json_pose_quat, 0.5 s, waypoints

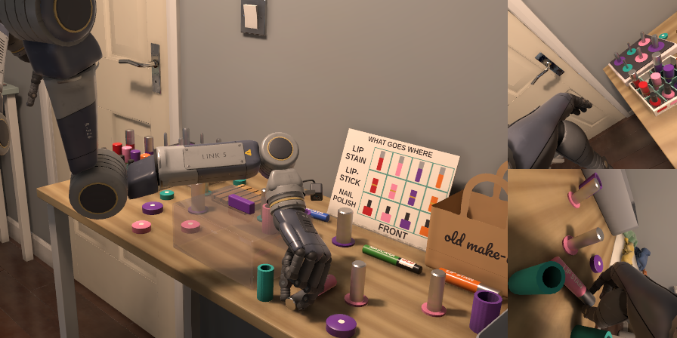R 327 -467 18, -41 1 -91, -3 -100 0, 8, tips 15 31 125, 15 66 125, 6 44 74, -10 40 66, -21 40 59. L 382 378 192, 0 0 -100, -100 0 0, 96, tips 15 12 123, 21 -106 124, 4 -106 125, -13 -107 122, -28 -104 102. Base. Camera -341 -1016 539, 68 65 -33, 70 -72 2
{"right": {"position": [0.327, -0.467, 0.018], "rotation": [0.004, -0.978, 0.014, 0.209], "gripper": 0.008, "thumb": [0.015, 0.031, 0.125], "index": [0.015, 0.066, 0.125], "middle": [0.006, 0.044, 0.074], "ring": [-0.010, 0.040, 0.066], "little": [-0.021, 0.040, 0.059]}, "left": {"position": [0.382, 0.378, 0.192], "rotation": [0.000, 0.707, -0.707, -0.001], "gripper": 0.096, "thumb": [0.015, 0.012, 0.123], "index": [0.021, -0.106, 0.124], "middle": [0.004, -0.106, 0.125], "ring": [-0.013, -0.107, 0.122], "little": [-0.028, -0.104, 0.102]}, "base": [0.000, 0.000, 0.000]}

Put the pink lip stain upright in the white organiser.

{"right": {"position": [0.329, -0.468, 0.047], "rotation": [0.003, -0.987, 0.014, 0.159], "gripper": 0.007, "thumb": [0.015, 0.032, 0.124], "index": [0.015, 0.065, 0.125], "middle": [0.006, 0.044, 0.073], "ring": [-0.010, 0.040, 0.065]}}
